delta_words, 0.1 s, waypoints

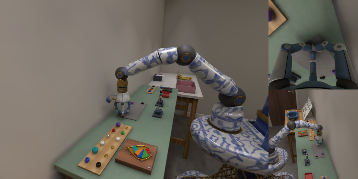R -66 392 678, 0 100 1, -11 -1 99, 11, tips 0 -13 132, 12 7 133, -12 6 133. Base. Camera 405, 0 32 95, 100 -1 0

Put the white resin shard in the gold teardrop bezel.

R up 2 tipaway 0 close 11t500502499i496498497m504498497 B501501500
